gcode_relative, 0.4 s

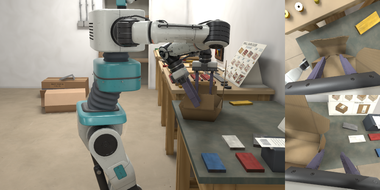R 366 -173 893, 46 -26 -85, -49 -87 0, 68. L 535 99 868, 2 1 -100, 86 -51 1, 59. Base. Camera -199 -1328 1225, 26 94 -23, 96 -26 0

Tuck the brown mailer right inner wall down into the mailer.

T2 G91 G1 X-1.4 Y-1.4 Z-1.9 A-0.2 B0.1 C-0.3 S60.4
